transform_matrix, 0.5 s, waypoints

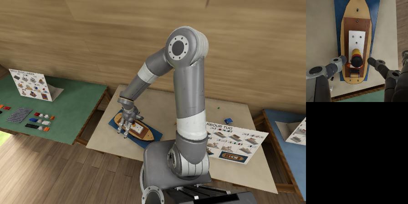R 372 261 169, -4 3 -100, -78 63 5, 55, tips 0 -40 176, 30 116 164, 0 39 178, -30 114 166. Base. Camera 12 149 926, 57 -7 -82, -12 -99 0
matrix: -0.626 -0.779 -0.040 0.372 -0.780 0.625 0.033 0.261 0.000 0.051 -0.999 0.169; gripper: 0.055; thumb: 0.000 -0.040 0.176; index: 0.030 0.116 0.164; middle: 0.000 0.039 0.178; ring: -0.030 0.114 0.166
base: 0.000 0.000 0.000

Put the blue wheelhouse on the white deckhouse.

matrix: -0.696 -0.717 -0.039 0.383 -0.718 0.695 0.037 0.201 0.001 0.054 -0.999 0.214; gripper: 0.058; thumb: 0.000 -0.041 0.176; index: 0.030 0.124 0.158; middle: 0.000 0.040 0.178; ring: -0.030 0.125 0.157
